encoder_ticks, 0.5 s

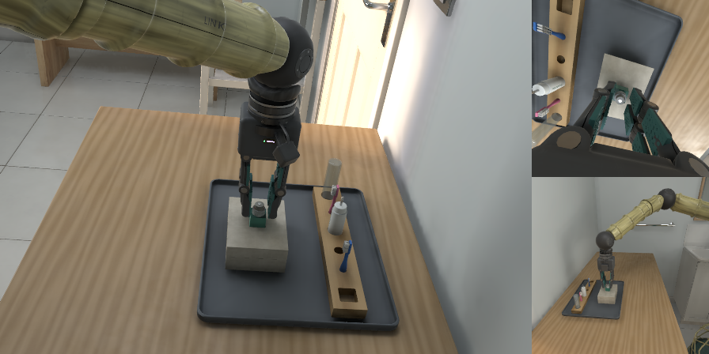R joints 109 3 56 75 -60 -66 -41, 825 144 96, -1 0 -100, -99 -17 1, 26. Torso joints 611. Base. Camera 885 -496 582, -7 82 -57, 98 15 10
3284,2087,2688,2896,1360,1296,1582,26,611,0,0,2048

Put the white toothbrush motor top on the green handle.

3279,2058,2695,2815,1381,1257,1533,38,611,0,0,2048
